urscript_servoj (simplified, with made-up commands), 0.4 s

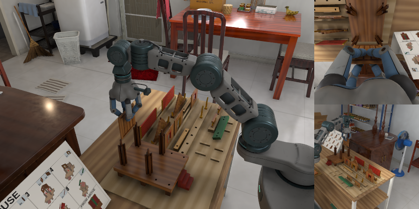R joints 1 -9 39 50 0 91 -32, 699 65 278, 0 0 -100, 76 64 0, 7, tips 0 -13 157, 14 0 156, 0 13 157, -14 0 157. Torso joints 583. Base. Camera 290 747 870, 31 -76 -57, -93 -37 -2
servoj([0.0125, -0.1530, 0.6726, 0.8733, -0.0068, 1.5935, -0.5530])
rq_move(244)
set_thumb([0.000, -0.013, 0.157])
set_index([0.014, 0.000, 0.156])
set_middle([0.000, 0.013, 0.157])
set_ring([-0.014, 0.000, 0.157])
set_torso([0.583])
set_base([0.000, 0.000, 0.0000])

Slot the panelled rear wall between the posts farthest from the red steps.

servoj([0.0735, -0.2385, 0.6653, 1.0009, 0.0085, 1.4718, -0.5378])
rq_move(255)
set_thumb([0.000, 0.001, 0.148])
set_index([-0.006, 0.000, 0.144])
set_middle([0.000, -0.009, 0.144])
set_ring([0.008, 0.000, 0.144])
set_base([0.000, 0.000, 0.0003])
